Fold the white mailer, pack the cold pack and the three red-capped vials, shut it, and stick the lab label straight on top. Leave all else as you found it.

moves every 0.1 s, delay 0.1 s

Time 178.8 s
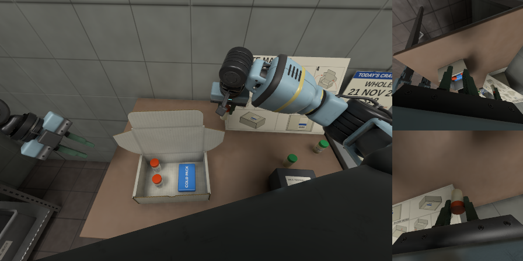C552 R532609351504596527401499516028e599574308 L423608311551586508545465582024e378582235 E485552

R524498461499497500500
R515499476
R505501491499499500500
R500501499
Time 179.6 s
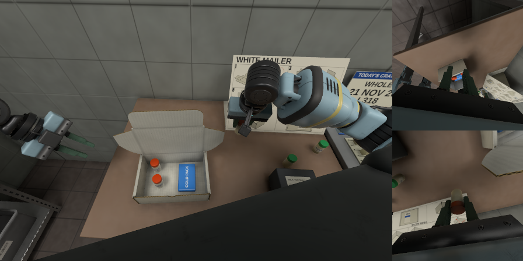C552 R542609336503597525401500512028e612573300 L423608311550586508545465582024e378582234 E485552

B475520473
B467527464
B463531459
B463531459
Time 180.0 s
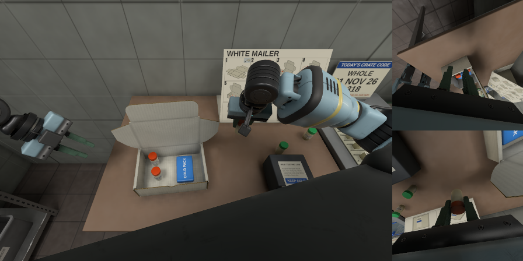C552 R541608336503597525401500512028e612573297 L423608311550586508545465582024e378582234 E485552

B465529462
B471524469
B480517477
B491508489
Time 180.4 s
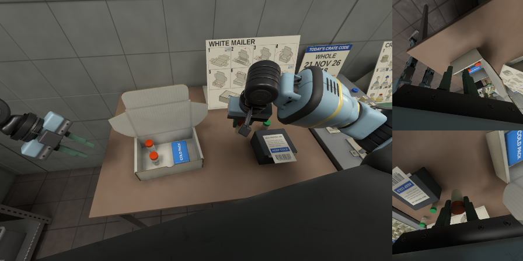C552 R542608336503597526401500512028e612573300 L423608312551586509545465582024e378582235 E485552

hold
hold
hold
hold
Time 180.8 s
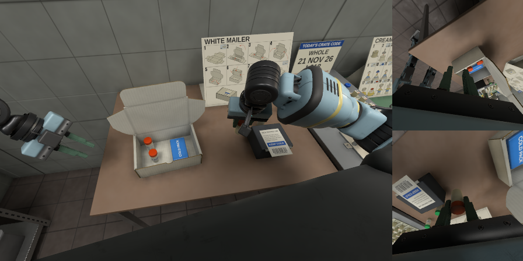C552 R542609336503597525401500512028e612573301 L423608311550586508545465582024e378582234 E485552

hold
hold
hold
R480503500500499500500
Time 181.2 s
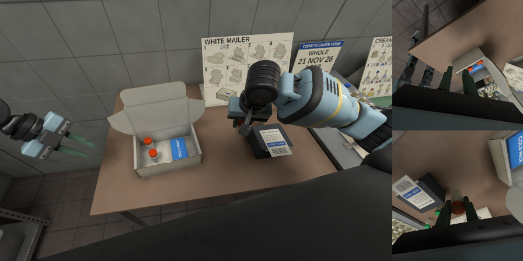C552 R542608336503597525401500512028e612573301 L423608311551586508545465582024e378582235 E485552

R459505500500498500500e466501520
R450506500500497500500e459499522
R450505500e459496520
R452506499500498500500e459495517
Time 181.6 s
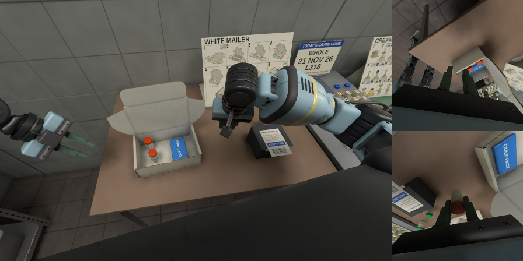C552 R525611336502597525400500509028e596574310 L423608311551586508545465582024e379582235 E485552

R453506500500497500500e458498514
R452506500500497501500e457502510
R451507500500497501500
R452505500
